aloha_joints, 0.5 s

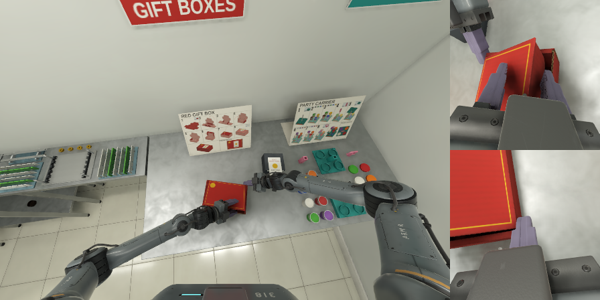R joints 56 41 -116 84 -9 8 44, 397 -124 932, 10 64 -76, 99 -14 1, 0. L joints 4 34 -67 102 -10 -17 -24, 269 -50 977, 27 -75 -60, -85 11 -52, 51. Torso joints 697. Base. Head 0 66. Camera 220 0 1807, 41 0 -91, 0 -100 0
[0.074, 0.587, -1.170, 1.776, -0.178, -0.302, -0.422, 0.55, 0.972, 0.721, -2.023, 1.471, -0.162, 0.135, 0.769, 0.00, 0.697, 0.000, 0.000, 0.000, -0.001, 1.151]

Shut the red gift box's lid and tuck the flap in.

[0.183, 0.539, -1.091, 1.739, -0.586, -0.366, 0.018, 0.80, 0.970, 0.721, -2.025, 1.473, -0.163, 0.140, 0.768, 0.00, 0.696, 0.000, 0.000, 0.000, -0.002, 1.151]
